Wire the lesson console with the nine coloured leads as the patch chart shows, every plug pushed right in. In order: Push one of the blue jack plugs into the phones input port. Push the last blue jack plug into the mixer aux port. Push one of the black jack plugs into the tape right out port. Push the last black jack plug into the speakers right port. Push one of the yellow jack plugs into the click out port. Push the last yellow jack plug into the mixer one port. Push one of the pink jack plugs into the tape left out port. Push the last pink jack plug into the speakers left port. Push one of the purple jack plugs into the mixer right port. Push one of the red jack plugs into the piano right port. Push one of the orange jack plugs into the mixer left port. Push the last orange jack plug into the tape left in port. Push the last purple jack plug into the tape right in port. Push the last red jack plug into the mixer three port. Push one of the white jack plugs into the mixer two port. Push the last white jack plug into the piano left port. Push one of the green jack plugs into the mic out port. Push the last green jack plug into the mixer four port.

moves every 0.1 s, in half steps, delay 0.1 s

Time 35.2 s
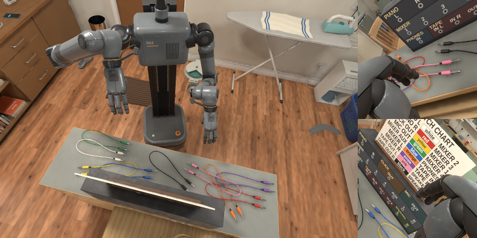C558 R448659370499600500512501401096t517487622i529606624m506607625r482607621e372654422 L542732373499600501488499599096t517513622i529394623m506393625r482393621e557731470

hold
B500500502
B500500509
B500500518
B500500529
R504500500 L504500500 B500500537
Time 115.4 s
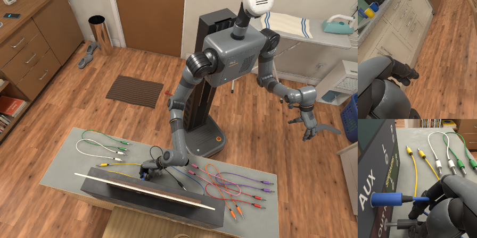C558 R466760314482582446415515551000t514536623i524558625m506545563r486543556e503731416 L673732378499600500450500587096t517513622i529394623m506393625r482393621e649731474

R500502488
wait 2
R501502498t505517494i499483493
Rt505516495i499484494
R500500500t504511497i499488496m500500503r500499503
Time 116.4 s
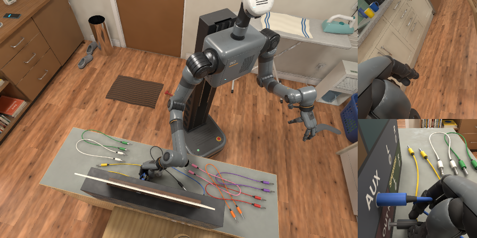C558 R466760313482582446415515550002t516534623i525560625m506543570r487541562e503731416 L673732378499600500450499587096t517513622i529394623m506393625r482393621e649731474

Rt500497500i500502500
R500502504499502497500t500499500
R500502512500504493500t500501500m500500501
R499502516499506490500
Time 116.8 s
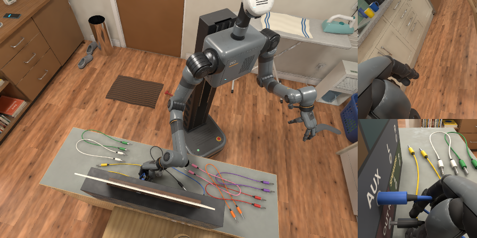C558 R466761314483582446415516551007t517530623i525563625m506544575r487541567e504731416 L673732378499600500450499587096t517513622i529394623m506393625r482393621e649731474

R499502516498508489500
R499504513499508490500
R501506510500506493500i500500501
hold
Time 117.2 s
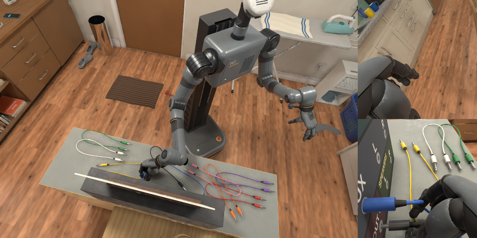C558 R467761317486583446420523555006t517531623i525562625m506544575r487541567e505732417 L673732378499600500450499587096t517513622i529394623m506393625r482393621e649731474

R499502502
Rt500501500i500497500
Rt500504500i500493499
hold
Rt500503500i500495500
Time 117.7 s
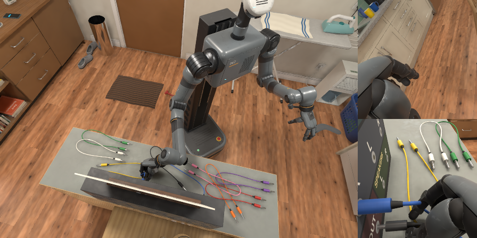C558 R466762317487583446420523556001t517533623i524557625m506544575r487541567e505732418 L673732378499600500450499587096t517513622i529394623m506393625r482393621e649731474

Rt500504500i500496500
Rt500499500i500496500
Rt500503500i500497499r500500499
Rt500508498i499492497m500500498r500500498
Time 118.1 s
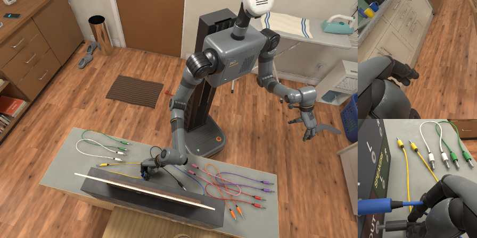C558 R466762317487583446420523556000t517533624i524554625m506544575r487541567e505732418 L673732378499600500450499587096t517513622i529394623m506393625r482393621e649731474

Rt501511497i499490496m500500497r500500497
Rm500500497r500500497
Rm500500497r500500497
Rm500500497r500500497
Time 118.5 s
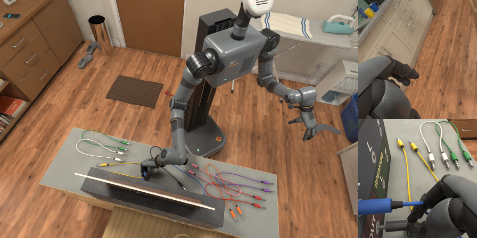C558 R466762317487583446420523556000t516535623i524553625m506544572r487541563e505732418 L673732378499600500450499587096t517513622i529394623m506393625r482393621e649731474

Ri499490496m500500497r500500497
Rt502512496i499488495m500500497r500500497
R499500497t503517494i499483492m500500497r500500497
R499500494t503518494m500500497
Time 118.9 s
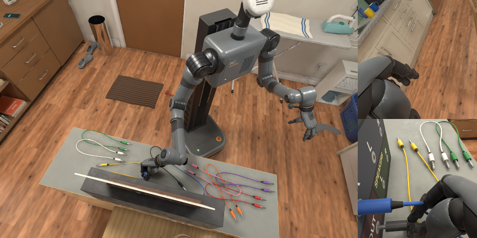C558 R466762317487583446420523556000t516536623i524552625m506544568r487541560e505732418 L673732378499600500450499587096t517513622i529394623m506393625r482393621e649731474

R498500489t503517494i499483492m500500497r500501498
R498500484t503519493i498481491m500500497
R499500480m500501498
R501500477r500501499
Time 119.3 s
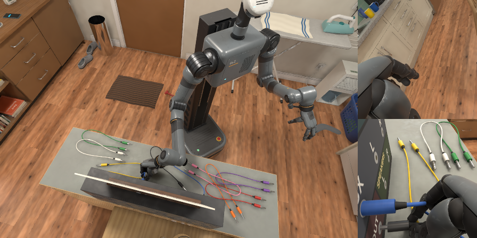C558 R466762316486583447421523556000t513538622i524553625m506545564r487542558e505732415 L673731379499600500450500587096t517513622i529394623m506393625r482393621e649731474

R498500473
R499502468
R500504471e492494483 L500502496
R501504477
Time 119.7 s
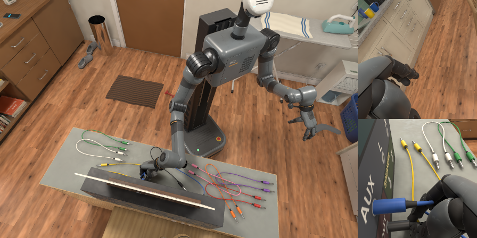C558 R466761313486583447421523557000t513538622i524553625m506545564r486542557e505731413 L673731379499600500450500587096t517513622i529394623m506393625r482393621e649731474

R500504481498496499500
hold
hold
R502504489
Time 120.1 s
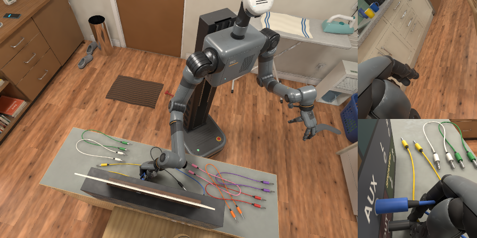C558 R466761313486583447421523556000t513539622i524553625m506545564r486543557e504731412 L673731379499600500450500587096t517513622i529394623m506393625r482393621e649731474

R503504495
R502504497t505510497i499487494m500499502r500499502
R502504497t503498500i500501498m500500506r500498506 L498500496
Rt503490501i501511500m500498508r500498508
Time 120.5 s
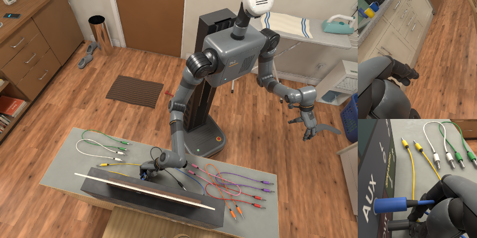C558 R466761313487583446420523555000t515538623i524555625m506544566r487541559e504731414 L673732379499600500450499587096t517513622i529394623m506393625r482393621e649731474

Rt502488501i501512500m500499508r500498507
Rt502489501i501511500r500500505
R499500502t501496500i501508500m500501503
R498500503 L498500499
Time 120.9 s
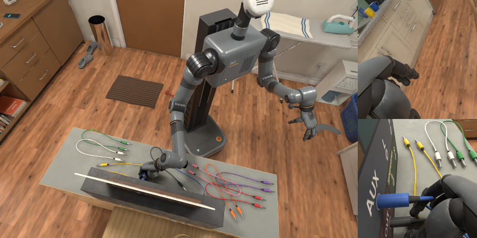C558 R467761313487583446420523555013t517526624i525567624m506544574r487540567e505731413 L673732378499600500450499587096t517513622i529394623m506393625r482393621e649731474

R496502502500502500500t499501500
R497502501
Ri500500501
hold
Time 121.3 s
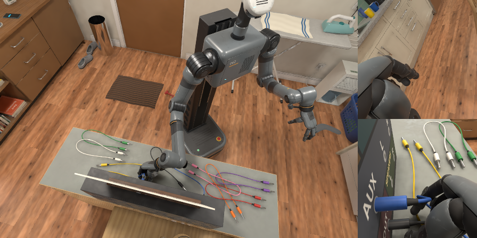C558 R466761313486583446420523556013t516527624i525568625m506544575r487540567e505731414 L673732378499600500450499587096t517513622i529394623m506393625r482393621e649731474

R502500501i500499500
R504496505 L501500503
R504488512i500499500
R505476525
R507464533500498500500i500499500
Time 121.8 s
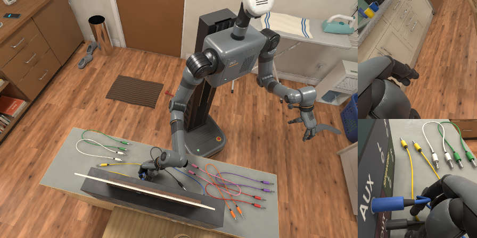C558 R466760315487583446420523556012t516527624i525567625m506544575r487540567e505731415 L673732378499600500450499587096t517513622i529394623m506393625r482393621e649731474

R513456535500494500500
R521454530500488500500i500499500
R528456520499478502500e487496535
R533458512499470502500e482494536
